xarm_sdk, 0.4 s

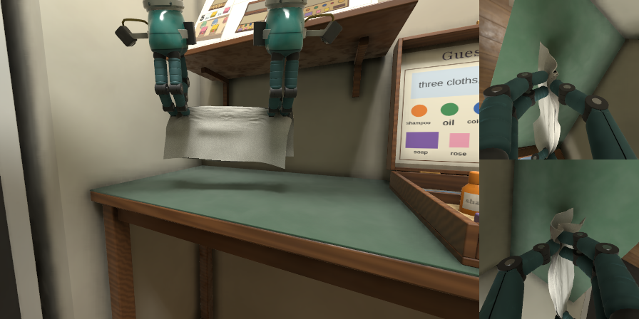R 553 -70 168, 43 -3 -90, -90 3 -43, 0, tips 0 -8 143, 12 6 144, -12 7 145. L 572 112 175, 42 -3 -91, 91 -3 42, 0, tips 0 -4 143, 12 -22 145, -12 -21 146. Base. Head 0 7. Camera 181 1 116, 99 0 -12, 0 -100 0
right.set_servo_cartesian([552.8, -70.0, 167.6, -154.4, -0.7, -92.1])
right.set_gripper_position(0)
right.move_thumb(0.0, -7.7, 143.3)
right.move_index(11.5, 6.3, 144.5)
right.move_middle(-11.5, 6.6, 144.7)
left.set_servo_cartesian([572.0, 112.2, 175.3, 155.3, 0.8, 87.8])
left.set_gripper_position(3)
left.move_thumb(0.0, -3.9, 143.0)
left.move_index(11.5, -22.0, 145.2)
left.move_middle(-11.5, -21.0, 145.9)
base.move(0.0, 0.0, 0.0)
head.move(-0.1, 6.8)

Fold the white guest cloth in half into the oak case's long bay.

right.set_servo_cartesian([552.9, -71.2, 167.6, -154.4, -0.6, -92.1])
right.move_thumb(0.0, 3.6, 137.8)
right.move_index(11.5, -1.8, 140.8)
right.move_middle(-11.5, -1.6, 141.2)
left.set_servo_cartesian([571.1, 111.3, 175.3, 154.8, 0.3, 87.8])
left.set_gripper_position(0)
left.move_thumb(0.0, -17.7, 134.4)
left.move_index(11.5, -11.7, 142.1)
left.move_middle(-11.5, -7.5, 141.3)
base.move(-2.8, -8.5, -8.6)
head.move(-0.1, 6.9)
